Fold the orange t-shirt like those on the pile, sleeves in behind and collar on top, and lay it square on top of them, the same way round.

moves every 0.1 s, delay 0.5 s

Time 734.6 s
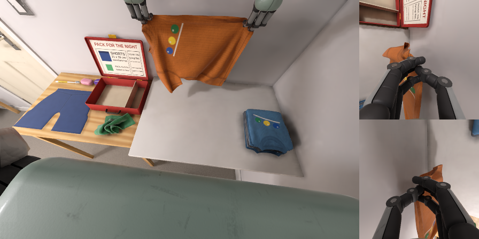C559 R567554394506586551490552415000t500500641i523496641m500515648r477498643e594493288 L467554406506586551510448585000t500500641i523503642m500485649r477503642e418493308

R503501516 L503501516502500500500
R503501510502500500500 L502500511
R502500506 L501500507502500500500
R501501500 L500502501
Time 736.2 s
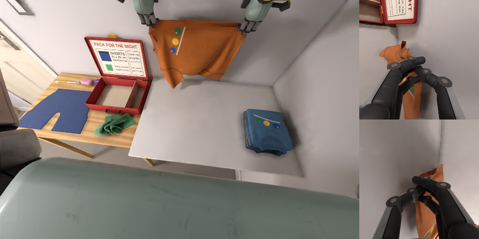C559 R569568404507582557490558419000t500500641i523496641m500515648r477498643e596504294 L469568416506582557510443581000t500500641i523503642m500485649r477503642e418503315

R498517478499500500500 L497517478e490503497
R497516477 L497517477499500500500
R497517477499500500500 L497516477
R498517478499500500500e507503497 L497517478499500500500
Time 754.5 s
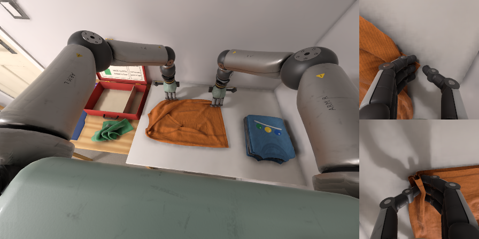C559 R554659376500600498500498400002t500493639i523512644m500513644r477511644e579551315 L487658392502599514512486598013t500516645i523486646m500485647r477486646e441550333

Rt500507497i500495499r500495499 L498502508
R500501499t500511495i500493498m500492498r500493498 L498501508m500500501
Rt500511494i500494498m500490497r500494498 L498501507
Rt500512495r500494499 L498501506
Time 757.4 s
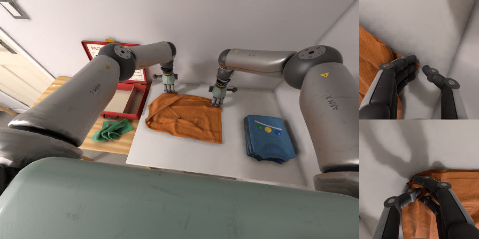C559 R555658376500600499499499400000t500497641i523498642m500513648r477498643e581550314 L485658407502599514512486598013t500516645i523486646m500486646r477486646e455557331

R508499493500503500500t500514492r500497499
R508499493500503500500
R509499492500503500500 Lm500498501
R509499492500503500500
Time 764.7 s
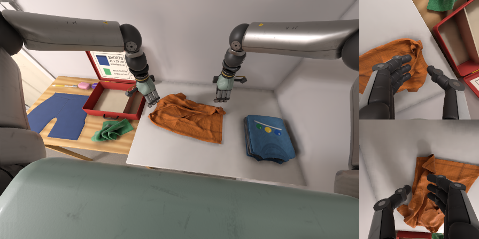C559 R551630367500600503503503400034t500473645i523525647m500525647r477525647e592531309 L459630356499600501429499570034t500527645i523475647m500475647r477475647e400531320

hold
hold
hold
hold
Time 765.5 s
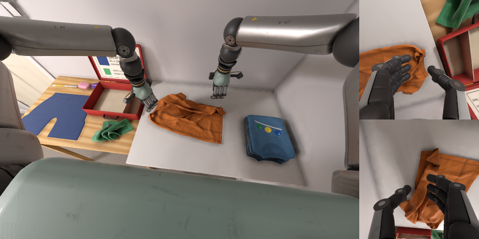C559 R548628370500600504505504400033t500474645i523524647m500524647r477524647e590530310 L457630351500600500420500560036t500528645i523474647m500474647r477474647e397532318

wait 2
L501499499
R502499498 L502499499 B500500502
R504499497 L504499500 B500500503
R506499497500501500500 L505499500500501500500 B500500505
R508500496500502500500 L507499500500502500500 B500500507
R510500495500502500500 L508499501500502500500 B500500509
R511499495500502500500 L510499502500502500500 B500500510
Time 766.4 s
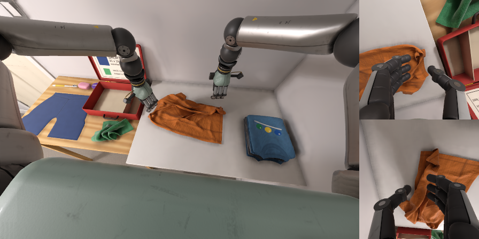C559 R548628370500600504505504400033t500474645i523524647m500524647r477524647e590530310 L458630351500600500420500560036t500528645i523474647m500474647r477474647e397532318

R512499494500502500500 L512499502500502500500 B500500511
R514499493500503500500 L513499502500502500500 B500500513
R515499493500503500500 L514499502500503500500 B500500515
R517499492500503500500 L514499502500504500500e516497507 B500500516
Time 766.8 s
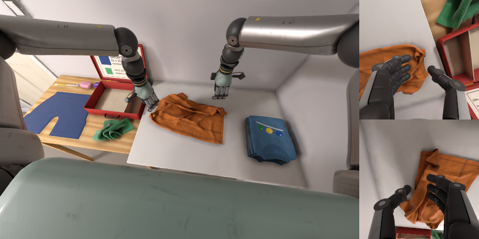C559 R551628369500600504503504400033t500474645i523524647m500524647r477524647e593530309 L460630351500600500421500562036t500528645i523474647m500474647r477474647e399532319

R518499491500503500500 L515500503501504500500 B500500517
R518499490500504500500 L517499503501503500500 B500500518
R519499490500504500500 L519499502500504500500 B500500519
R520500489500504500500 L520499502500504500500 B500500520
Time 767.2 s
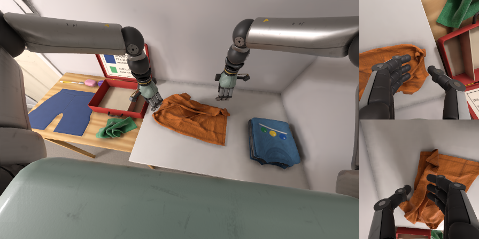C559 R557628367500600504499504400033t500474645i523524647m500524647r477524647e597530306 L465630353500600499423500564036t500528645i523474647m500474647r477474647e404532322

R521500488500504500500e514498490 L520499502500504500500 B500500521
R521499487500505500500 L520499502500504500500 B500500522
R522498487500505500500 L521500502500505500500 B500500523
R522499486500505500500 L522500501500505499500 B500500523
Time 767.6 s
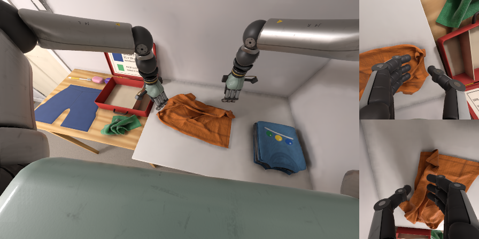C559 R564627363500600504494504400033t500474645i523524647m500524647r477524647e604530302 L472630354499600500427500568036t500528645i523474647m500474647r477474647e411531325

R522500485499505500500 L523499501500505499500 B500500523
R521499485499504500500 L522499500500505500500 B500500523
R521499485500504500500 L522499500500505500500 B500500524
R522499484500505500500 L522499500501505500500 B500500525
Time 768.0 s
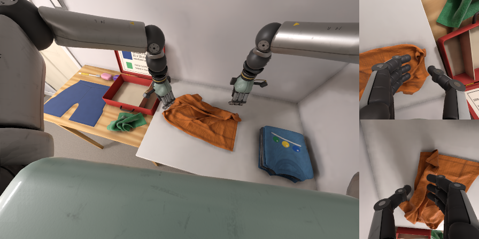C559 R574627358501600504487504401033t500474645i523524647m500524647r477524647e612529297 L481630356499600500432500573036t500528645i523474647m500474647r477474647e419531327

R521499483500505500500 L522499500501505500500e525499503 B500500524
R520499483500505500500 L522499499500504500500e524498502 B500500524
R519499484500505500500 L521499498500504499500 B500500523
R519499484500505499500 L521500498500505499500 B500500523
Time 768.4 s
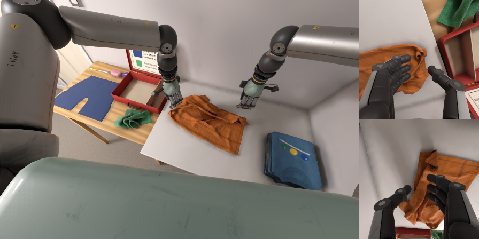C559 R585628352501600503480503402033t500474645i523524647m500524647r477524647e620530289 L492630357499600499438500579036t500528645i523474647m500474647r477474647e429532330

R518499484500504499500 L520500498500505500500 B500500523
R516499483500504500500 L519499498500504500500 B500500522
R516499483500504500500 L519499497500504500500 B500500521
R515499484500504500500 L518499496500504500500 B500500520
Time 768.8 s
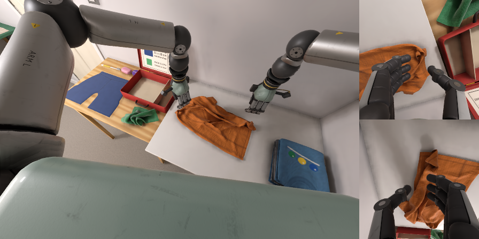C559 R593628346500600503473503404033t500474645i523524647m500524647r477524647e627531282 L501630357499600500443500582036t500528645i523474647m500474647r477474647e437531330

R514499485500504500500e507501487 L517500496500504500500 B500500519
R513499486500504500500e506501488 L515500497501504500500 B500500518
R512499486500503500500e506502488 L514499497501503499500 B500500517
R510499487500503500500 L513499497500503499500 B500500515
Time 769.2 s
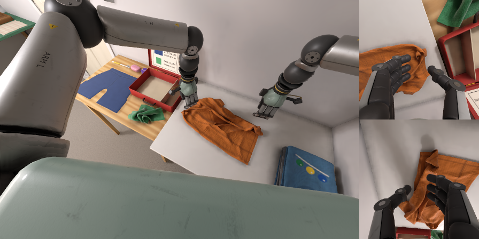C559 R601628339501600504466504406033t500474645i523524647m500524647r477524647e633532273 L511630356499600500449500586036t500528645i523474647m500474647r477474647e447532330

R509498488500503500500 L512499497500503500500 B500500514
R509499489500503500500 L511499497500503500500 B500500513
R507499490 L509499497 B500500511
R505499491500502499500 L507500497500501500500 B500500509
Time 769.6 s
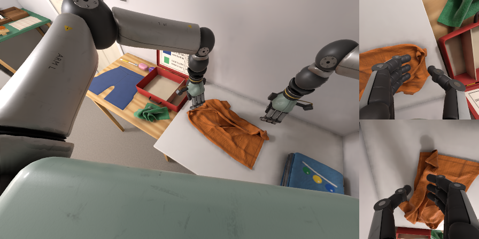C559 R608628333501600504461504408033t500474645i523524647m500524647r477524647e636533266 L518630355499600500455499589036t500528645i523474647m500474647r477474647e453532330

R504499493 L506499497500502500500 B500500508
R503499494500501500500 L505499498 B500500507
R502498496 L503499499 B500500505
R501498497500501500500 B500500503
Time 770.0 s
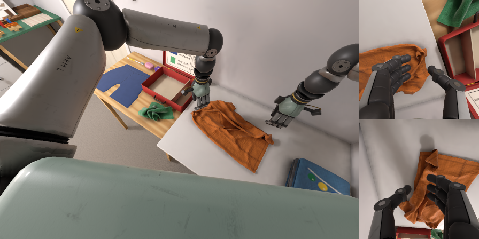C559 R613628328501600504457504410033t500474645i523524647m500524647r477524647e639535260 L524630355499600500458500591036t500528645i523474647m500474647r477474647e459533329

R500499498 L500499498
hold
hold
hold
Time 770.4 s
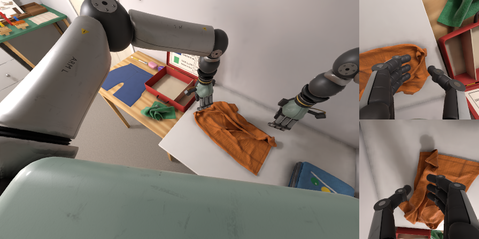C559 R615628325501600503455504411033t500474645i523524647m500524647r477524647e640535257 L527630354499600500460500592036t500528645i523474647m500474647r477474647e462533329

R497499503 L499500499500499500500
R494499507t500501500i500499500m500499500r500499500 L499501499500498500500
R491499512501499499500 L499502499500497500500
R488499517501498499500 L499503499500496500500
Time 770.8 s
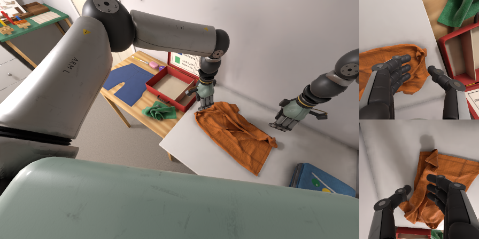C559 R615628325501600503455504411033t500474645i523524647m500524647r477524647e640536257 L527630354499600500460500592036t500528645i523474647m500474647r477474647e462533329

R485500522501498500500t500501500i500499500m500499500r500499500 L499504498500495500500
R483501526502498500500t500502500i500498500m500498500r500498500 L499504498500494499500t500499500i500501500r500501500
R482502527502498499500t500504499 L499505498500494499500m500501500
R483503527502497499500t500502500i500498500m500498500 L499505498500494500500
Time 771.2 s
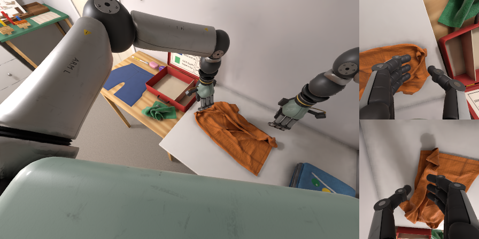C559 R614628327502600504455504411032t500474645i523524647m500524647r477524647e639535260 L527631354499600500458500591036t500528645i523474647m500474647r477474647e462534329

R483503526502497499500r500499500 L499505498501494500500t500499500i500501500r500501500
R483503527502498499500t500501500i500498500m500498500r500498500 L500505498501494500500t500499500i500501500m500501500r500501500
R482504526502498499500t500503499e480498527 L500505498500494500500t500496499i500502499m500502499r500502499
R483504526502498499500t500502500i500498500m500498500 L499505498500494500500t500499500i500501500m500502500r500501500
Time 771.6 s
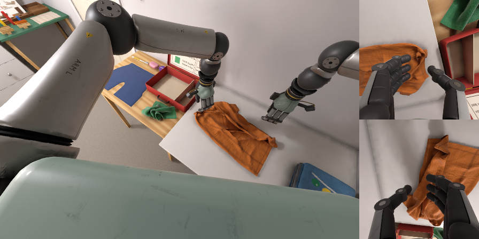C559 R606629340502600506458506409029t500476645i523522647m500522647r477522647e634533271 L527633353500600499450500587035t500527645i523474647m500474647r477474647e462536329

R483504526502498499500t500503500 L499506498500493500500t500497500i500502500r500502500
R483505525502497499500t500505498i500497499m500497499r500497499 L499505498500493499500t500499500i500501500r500501500
R483506526502497499500t500501500i500499500m500499500r500499500 L500505498500493499500t500498500
R483508525502498500500t500503499i500498499m500498499r500498499 L499506498500492500500t500499500i500501500m500501500r500501500
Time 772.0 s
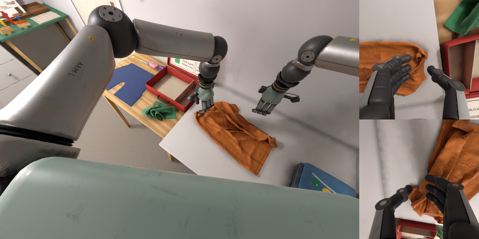C559 R600631350503600508461508408026t500477645i523521647m500521647r477521647e626533283 L528636353499600500443500582034t500527645i523475647m500475647r477475647e462538330

R482509525503498500500t500499501i500499500m500499500r500500501 L499506498500492500500
R483510525503497499500t500501500r500499500 L499505498500493500500m500501500
R484511525503497499500t500506498i500497499m500497499r500497499 L499505497500492500500t500497500i500501500m500501500r500501500e504502499
R484512524502497499500t500502501i500498501m500498501r500498500 L500506497500492500500t500499500m500501500e505502499
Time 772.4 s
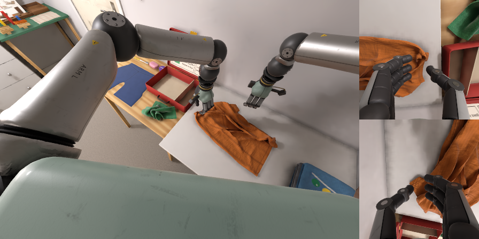C559 R592634364504599510465511407019t500481644i523518646m500518646r477519646e617534293 L528639352500600500434500575030t500524645i523477646m500477647r477477646e462541330

R486510520502498499500t500501500i500500501m500500501r500499500 L499505498500494500500t500497500i500501500m500501500r500501500e502504500
R488508517502498499500t500505499i500497500m500497500r500497500 L499503498500495500500t500501500
R491506511t500500501i500499500m500499500r500498501 L499502498500496500500
R494503507t500503499i500497499m500497499r500499500 L500501498500497500500
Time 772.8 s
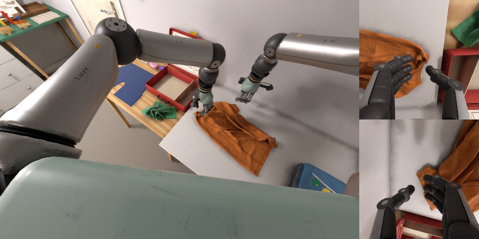C559 R586638374504599514469514406019t500481644i523518646m500518646r477519647e608538301 L528641352500600500427500568028t500523645i523478646m500478646r477478646e463543330

R497501503501500500500t500498501i500499500m500500501
Ri500500501m500500501
Ri500501500m500501500
hold
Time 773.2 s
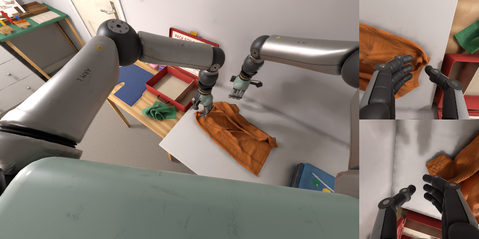C559 R581643383505599516472516405013t500485644i523516647m500515647r477516646e600542306 L528643351500600500421500561025t500522645i523479646m500478646r477479646e463543330

hold
hold
R498499499r500499500 L498499499
L497499499
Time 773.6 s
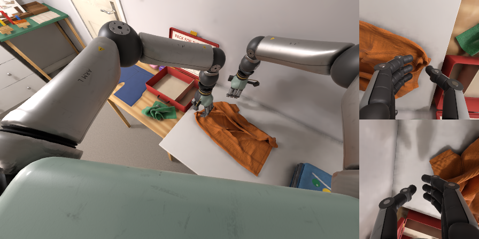C559 R579644384505599516472517406013t500485644i523515647m500515647r477515646e599542307 L529644351499600500419500559027t500523645i523479646m500479646r477479646e463544330

R498498499
hold
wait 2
R500500497 L500500499
R502502494 L500502500
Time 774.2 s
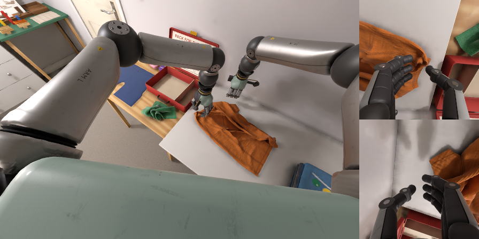C559 R579644384505599516472517406014t500484645i523515646m500515646r477515646e599542307 L528644351500600500419500559027t500523645i523479646m500479646r477479646e463544330

R504504491 L501504500
R506506489 L502506501500500499500
R508509488499499500500 L503509501
R507511488 L502511501
R506513488 L501513501
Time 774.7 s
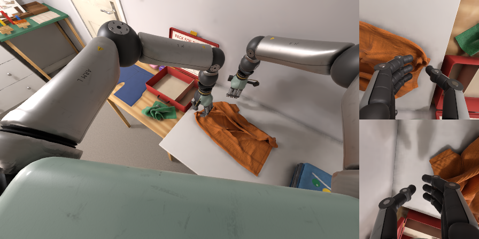C559 R580644384505599516472517406014t500484645i523515646m500515646r477515646e600542307 L528644351500600500419500559027t500523645i523479646m500479646r477479646e464544330

R504514490499500500500 L501514500
R503514493 L501514500
R501512494499500500500 L500513500
R500508496 L499509500
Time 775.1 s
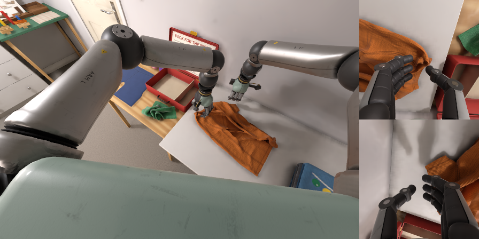C559 R583648379505599516473516405014t500484645i523515646m500515646r477515646e604544304 L530648352500600500419500559027t500523645i523479646m500479646r477479646e465547329

R500506497 L499506498
L499503498
hold
hold
